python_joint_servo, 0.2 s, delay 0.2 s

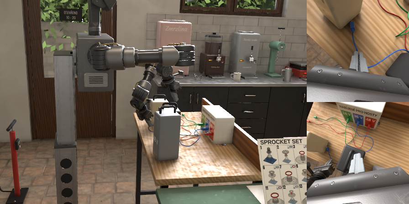R joints 95 20 -98 123 -75 -27 -16, 503 -73 281, 43 22 -87, 46 -89 0, 0. L joints 79 -10 -140 110 -81 -41 72, 409 142 53, 47 25 -85, 47 -88 0, 3. Torso joints 915. Base. Camera -59 -1756 757, 24 93 -27, 97 -24 4
right.servo_j([1.661, 0.347, -1.702, 2.150, -1.309, -0.476, -0.283])
right.gripper.move(0.000)
left.servo_j([1.371, -0.168, -2.437, 1.925, -1.413, -0.717, 1.262])
left.gripper.move(0.003)
torso.move(0.915)
base.move(0.000, 0.000, 0.000)

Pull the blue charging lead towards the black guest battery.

left.servo_j([1.277, -0.231, -2.503, 1.926, -1.452, -0.810, 1.302])
left.gripper.move(0.030)
